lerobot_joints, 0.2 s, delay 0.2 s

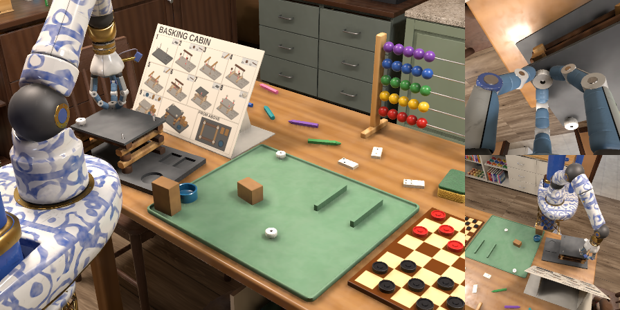R joints -4 44 25 91 -23 51 -165, 540 184 130, 0 0 -100, -93 -37 0, 22, tips 0 -19 146, 17 9 146, -16 9 147. Torso joints 531. Base. Camera -786 -801 840, 79 37 -48, 41 -91 -4
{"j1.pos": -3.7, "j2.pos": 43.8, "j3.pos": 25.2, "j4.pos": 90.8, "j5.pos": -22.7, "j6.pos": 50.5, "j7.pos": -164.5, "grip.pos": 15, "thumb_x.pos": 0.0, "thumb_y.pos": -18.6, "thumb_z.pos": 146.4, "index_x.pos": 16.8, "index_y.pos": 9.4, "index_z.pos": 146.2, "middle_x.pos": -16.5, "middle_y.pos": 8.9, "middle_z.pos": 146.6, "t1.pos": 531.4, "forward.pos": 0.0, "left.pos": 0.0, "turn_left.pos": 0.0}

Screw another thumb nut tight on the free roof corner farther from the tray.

{"j1.pos": -8.0, "j2.pos": 42.5, "j3.pos": 18.6, "j4.pos": 90.9, "j5.pos": -16.7, "j6.pos": 49.4, "j7.pos": -139.0, "grip.pos": 5, "thumb_x.pos": 0.0, "thumb_y.pos": -12.4, "thumb_z.pos": 144.1, "index_x.pos": 9.5, "index_y.pos": 5.1, "index_z.pos": 142.8, "middle_x.pos": -7.5, "middle_y.pos": 4.4, "middle_z.pos": 142.5, "t1.pos": 531.4, "forward.pos": 0.0, "left.pos": 0.1, "turn_left.pos": 0.0}
